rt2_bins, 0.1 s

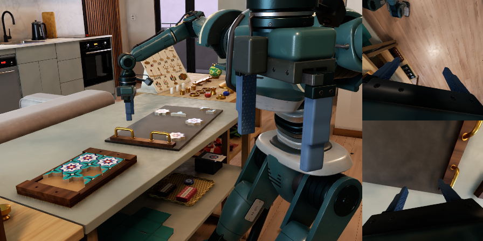R 284 -577 89, 0 0 -100, 34 94 0, 78. L 358 472 339, 0 0 -100, 0 100 0, 110. Base. Camera 589 792 479, -34 -89 -29, -93 36 -3

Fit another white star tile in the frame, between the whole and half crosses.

0 113 112 128 128 129 129 74 128 128 128 128 128 128 0 128 128 128
